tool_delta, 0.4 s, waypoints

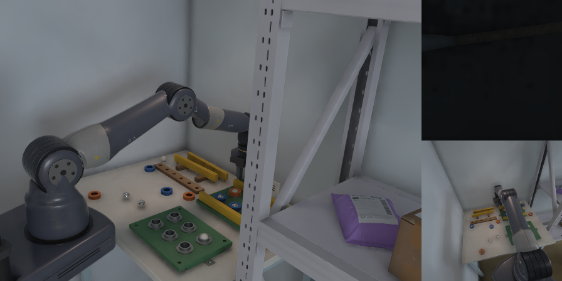R 154 659 1304, 0 100 1, 77 0 -64, 37. Base. Camera 1481, 2 36 93, 100 -5 0

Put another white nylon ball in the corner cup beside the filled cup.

R500500500500500500463 B500500500
